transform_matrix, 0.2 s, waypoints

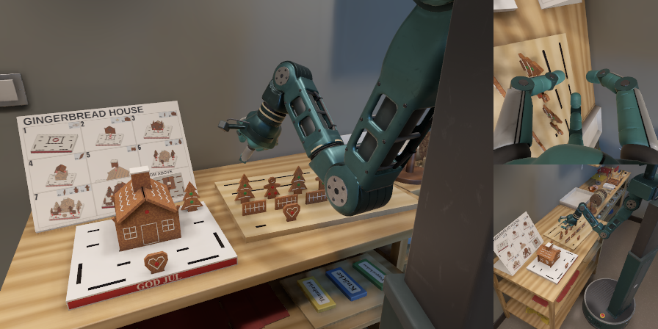R 515 239 174, 74 27 -62, 66 -44 60, 38, tips 0 -28 153, 23 13 153, -23 13 153. Base. Camera -325 243 448, 93 0 -36, -1 -100 -2
matrix: 0.110 0.664 0.739 0.515 0.858 -0.439 0.267 0.239 0.502 0.605 -0.618 0.174; gripper: 0.038; thumb: 0.000 -0.028 0.153; index: 0.023 0.013 0.153; middle: -0.023 0.013 0.153
base: 0.000 0.000 0.000

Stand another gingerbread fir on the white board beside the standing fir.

matrix: 0.492 0.586 0.644 0.525 0.691 -0.713 0.122 0.191 0.530 0.385 -0.755 0.160; gripper: 0.037; thumb: 0.000 -0.027 0.153; index: 0.023 0.014 0.153; middle: -0.023 0.014 0.153
